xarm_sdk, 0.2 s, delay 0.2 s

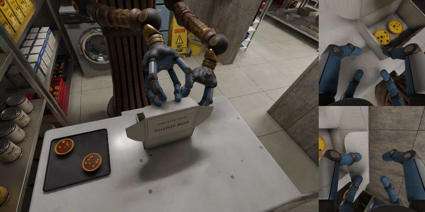R 693 42 235, 87 5 -49, 39 -68 63, 80, tips 0 -50 179, 50 0 179, 0 50 179, -51 -1 180. L 607 184 60, 45 -46 -77, 10 -83 56, 79, tips 0 50 179, 49 0 178, 0 -49 178, -49 0 178. Base. Camera 1018 -98 595, -62 20 -76, 25 97 4
right.set_servo_cartesian([693.0, 41.5, 235.0, 127.8, -37.7, 68.1])
right.set_gripper_position(349)
right.move_thumb(0.0, -49.7, 178.9)
right.move_index(49.8, 0.0, 178.9)
right.move_middle(-0.3, 50.2, 179.1)
right.move_ring(-51.1, -1.2, 179.5)
left.set_servo_cartesian([607.3, 183.9, 59.9, 144.0, -19.0, 20.3])
left.set_gripper_position(346)
left.move_thumb(0.0, 50.0, 178.9)
left.move_index(49.1, 0.0, 178.5)
left.move_middle(0.0, -49.1, 178.5)
left.move_ring(-49.1, 0.0, 178.5)
base.move(0.0, 0.0, 0.0)

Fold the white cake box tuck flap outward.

right.set_servo_cartesian([675.9, 29.0, 234.8, 131.1, -36.8, 69.1])
right.set_gripper_position(359)
right.move_thumb(0.0, -51.5, 179.1)
right.move_index(49.9, 0.1, 178.8)
right.move_ring(-50.0, -0.2, 179.0)
left.set_servo_cartesian([607.6, 193.6, 80.9, 144.4, -19.4, 20.2])
left.set_gripper_position(347)
left.move_thumb(0.0, 50.0, 178.4)
left.move_index(49.8, 0.0, 177.9)
left.move_middle(0.0, -49.8, 177.9)
left.move_ring(-49.8, 0.0, 177.9)
base.move(0.0, -0.1, 0.0)
